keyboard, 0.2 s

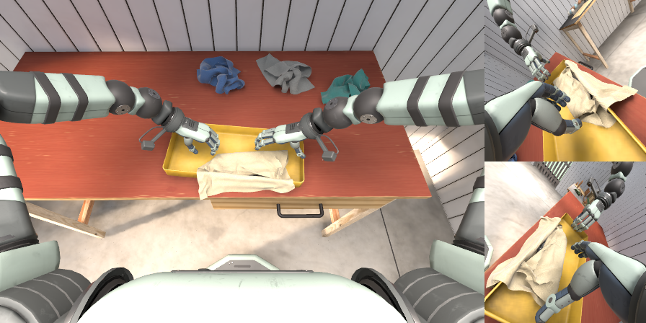R 106 573 329, -6 100 -7, -98 -5 20, 81, tips 13 -25 94, 17 105 93, 3 107 94, -10 106 92. L -110 577 338, 10 99 -9, -99 10 4, 36, tips 13 -15 104, 17 -64 105, 4 -64 105, -11 -64 102. Base. Head 0 62. Camera 1515, 0 88 47, 100 0 0

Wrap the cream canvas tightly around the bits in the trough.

R> a8 r3 s1 e7 l1 thumb 0 6 4 index 0 -4 2 middle 0 -2 1 L> a4
